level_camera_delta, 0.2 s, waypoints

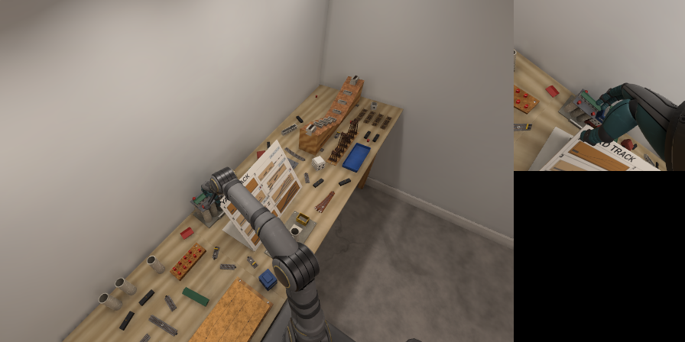R -223 776 540, 1 100 -1, -70 1 72, 53, tips 13 7 105, 18 72 105, 4 72 105. Base. Camera 1091, -6 76 65, 100 8 0

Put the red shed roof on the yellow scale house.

R446557505500503501501t500500500i500500500m500500500 B500500500
